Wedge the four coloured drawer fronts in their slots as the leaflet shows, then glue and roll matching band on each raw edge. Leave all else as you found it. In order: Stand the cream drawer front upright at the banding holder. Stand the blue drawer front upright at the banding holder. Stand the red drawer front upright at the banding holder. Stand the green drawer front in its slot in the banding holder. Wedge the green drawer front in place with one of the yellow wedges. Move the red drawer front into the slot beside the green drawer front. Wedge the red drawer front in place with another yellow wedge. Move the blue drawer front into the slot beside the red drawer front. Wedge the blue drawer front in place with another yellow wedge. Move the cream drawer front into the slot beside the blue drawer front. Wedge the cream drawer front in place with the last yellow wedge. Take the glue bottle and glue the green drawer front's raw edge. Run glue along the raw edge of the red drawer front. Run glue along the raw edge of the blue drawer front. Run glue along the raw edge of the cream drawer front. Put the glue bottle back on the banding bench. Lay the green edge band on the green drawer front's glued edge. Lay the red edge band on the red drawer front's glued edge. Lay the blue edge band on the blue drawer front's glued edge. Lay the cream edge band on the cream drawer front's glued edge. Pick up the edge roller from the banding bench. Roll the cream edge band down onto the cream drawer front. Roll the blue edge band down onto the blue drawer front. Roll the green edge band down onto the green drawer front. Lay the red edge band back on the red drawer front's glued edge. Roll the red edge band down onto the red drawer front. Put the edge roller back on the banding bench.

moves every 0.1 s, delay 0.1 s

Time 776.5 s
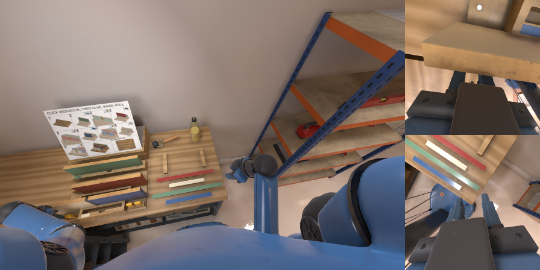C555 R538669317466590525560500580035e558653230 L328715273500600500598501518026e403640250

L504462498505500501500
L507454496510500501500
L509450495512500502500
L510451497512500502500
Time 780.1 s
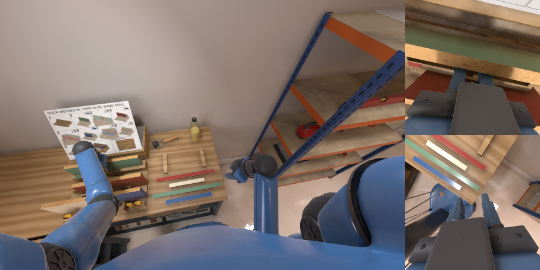C554 R538669317466590525560500580035e558653231 L366707336494600500598506519026e419639275

L497514501
L499514500
L500513499500500500500
L500511499
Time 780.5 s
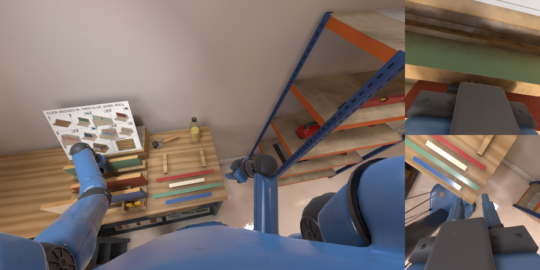C555 R538669316466590525560500580035e558652230 L365713336500600498598501519026e415636278

L500514499
L500518499
hold
L501518499
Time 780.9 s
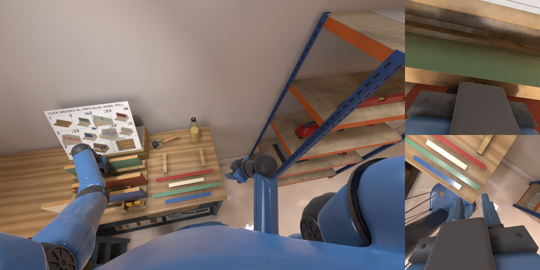C554 R537670317465590526560500580035e556653232 L363714338500600500598501518026e412635280

hold
hold
L501511499498500499513
L501505499
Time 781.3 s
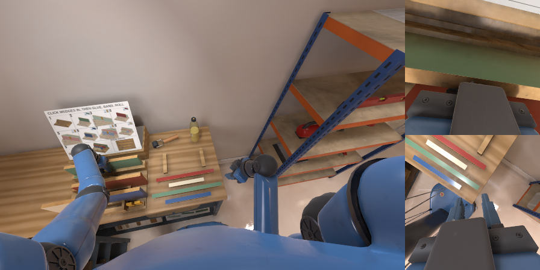C554 R537670317465590526560500580035e556653232 L363714338500600500598501518026e413635280

L501502499
L501500500
L501497500
L500491499
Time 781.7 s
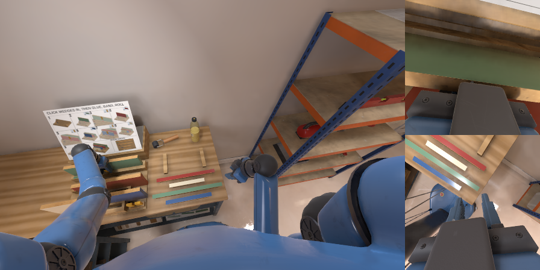C555 R538669316466591525560500580035e558652230 L365714336501600498598500518039e416636277

L501482497
L501472497501500500500
L500462497504500501500
L501456495507502501500
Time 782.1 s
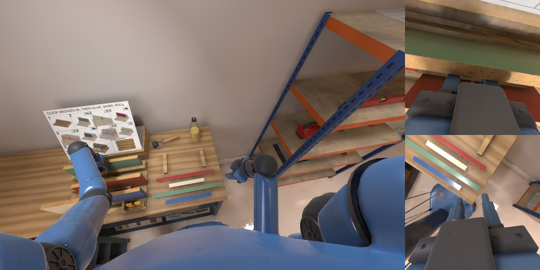C554 R538669317466590525560500580035e558653231 L365706335500600499598500518039e416638276

L505465491506513501500
L510478488503524501500
L512491487501529501500
L512498487499531501500
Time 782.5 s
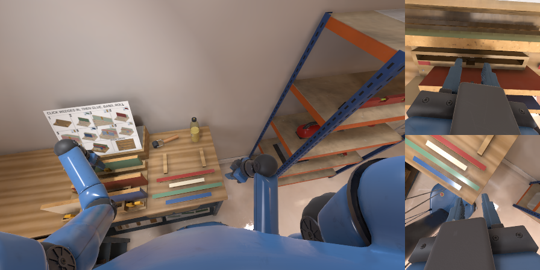C554 R538669317466590525560500580035e558653230 L367691332499600507600501499039e421643269

L511501487498532501500
L511502488498532501500
L511502487498531501500
L512501487498531501500
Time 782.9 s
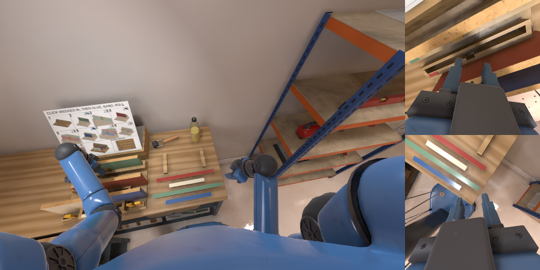C555 R538669316466590525560500580035e558653230 L372691326500600505588502453039e425646264

L512500487498532501500
L511501487498532501500
L511501487498531501500
L511501488498530501500
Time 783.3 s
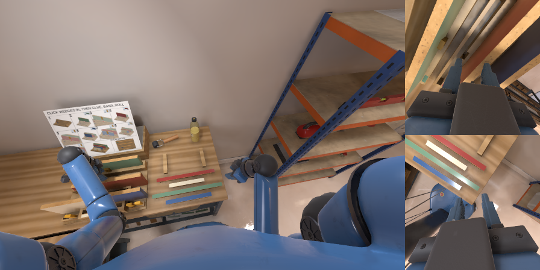C554 R538669317466590525560500580035e558653230 L377692320500600502555502417039e429649260

L508501490499525500500
L506501493499518500500
L503500496500509500500
hold
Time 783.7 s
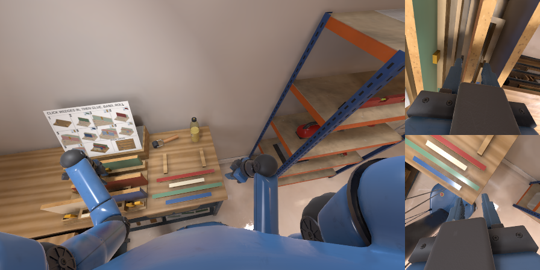C555 R538669317466590525560500580035e558653230 L381692316500600500521500402039e432650257

L500500500500500500500
hold
L500501500
L499508501
L499515501499500500500
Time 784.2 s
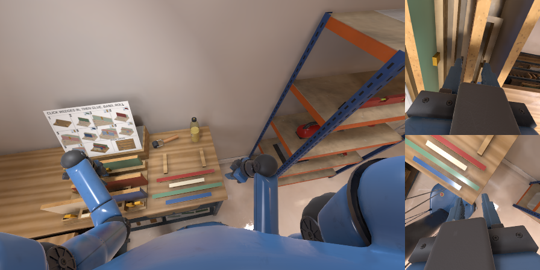C555 R538669316466590525560500580035e558653230 L382692316500600500518500402039e433651256

L499518501
L500517501500500500460
L500512500
L500506500
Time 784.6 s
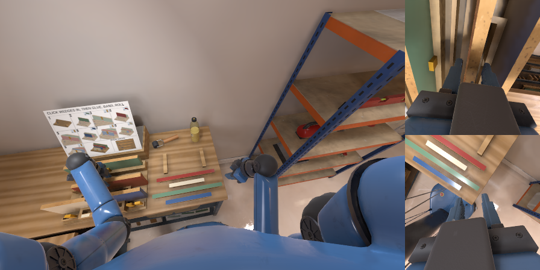C555 R538669316466590525560500580035e558653230 L381700316500600500518500402039e433651256

hold
hold
hold
L500500500
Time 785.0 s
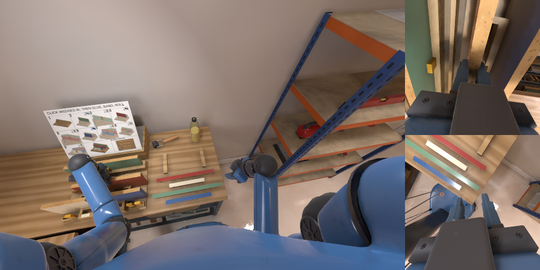C554 R538669317466590525560500580035e558653230 L381701316500600500518500402018e433651256

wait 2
L500486500
L500473499501500500500
L500466497504500501500
L499466495507500502500
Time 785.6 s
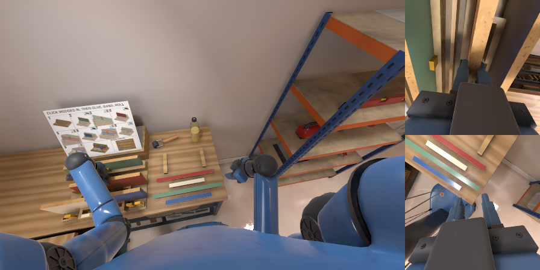C555 R538669316466591525560500580035e558652230 L381694316500600501518501402018e434651255

L488477500508500503500
L476489506508500503500
L470496510507500503500
L469496510507500504500
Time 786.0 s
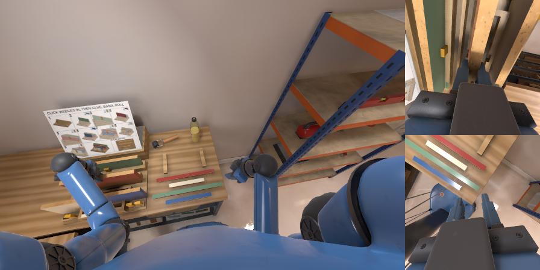C554 R538669317466590525560500580035e557653231 L376687316497599511518512402018e431651255

L481497506
hold
hold
L502496499501500500500
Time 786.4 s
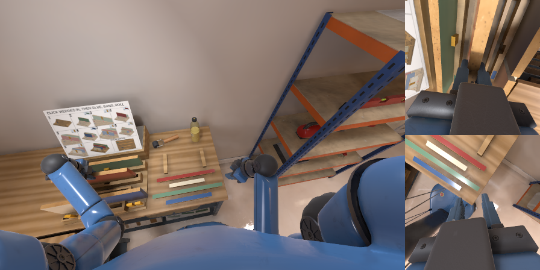C555 R538669316466591525560500580035e558652230 L368687319494598517517518403018e429649256

hold
hold
L500502499501499501500
L501506499
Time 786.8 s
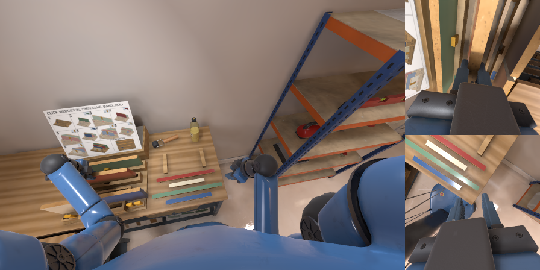C555 R538669316466590525560500580035e558653230 L367686319494598518517519403018e428649256

L502506499
L502502500
L505500500
L507499501
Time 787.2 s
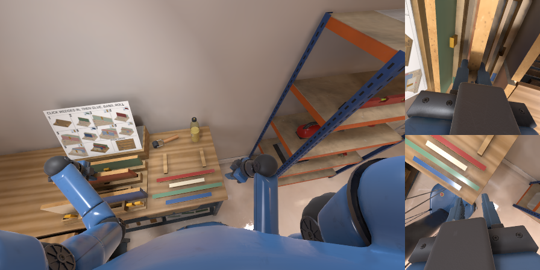C555 R538669316466591525560500580035e558652230 L368690319493598518518519404018e429650255

L504500500501500499500
L500502498501500498500
L499501494501500498500
L500500493500500499500
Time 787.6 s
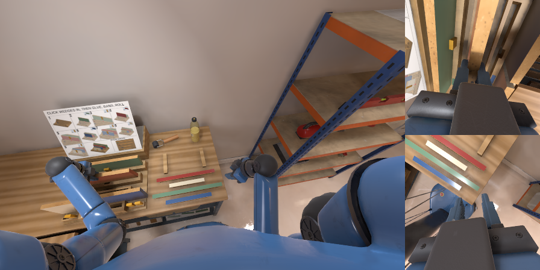C555 R538669316466591525560500580035e558652230 L369691319495598519519520404018e430650254

L500499498496500499500
L499500504491500498500
L498502509488500498500
L497504511488500498500
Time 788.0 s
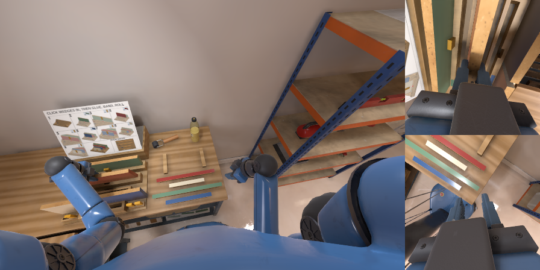C555 R538669316466590525560500580035e558653230 L368691319497599515518516403018e428649257

L498507509491500498500
L499510506495500499500
L500512503498500500500
L500511501
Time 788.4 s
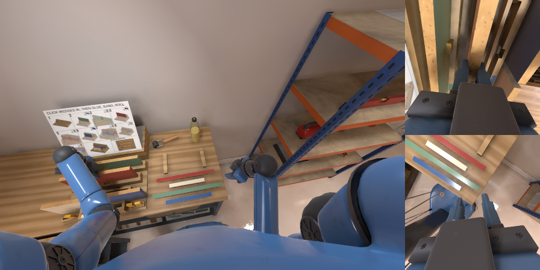C555 R538669316466591525560500580035e558652230 L368696323499600501518501402018e423645264

L500511500500500500500
L500509500
L500504500
hold
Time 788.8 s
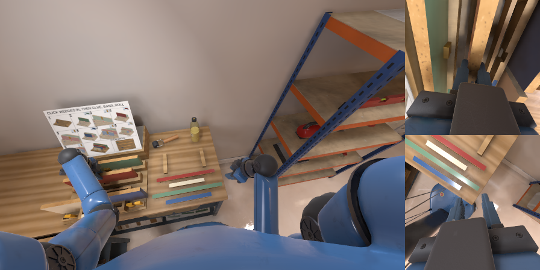C555 R538669316466590525560500580035e558653230 L367701324499600501518501402018e423645265

hold
L500498500
hold
hold
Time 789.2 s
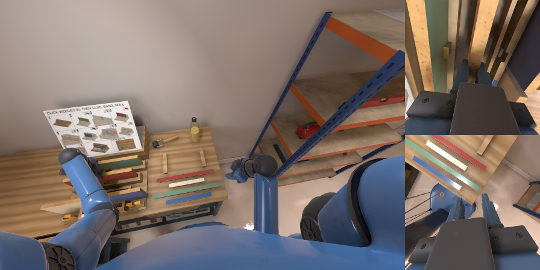C555 R538670316466590525560500580035e558652230 L367701324499600501518501402018e423645265

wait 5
L501500500500500500521
hold
L501502500
hold
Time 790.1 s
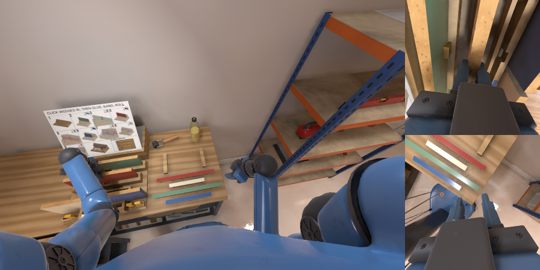C554 R538669317466590525560500580035e558653230 L367701324499600500518500402018e422645266

hold
hold
hold
L500499500
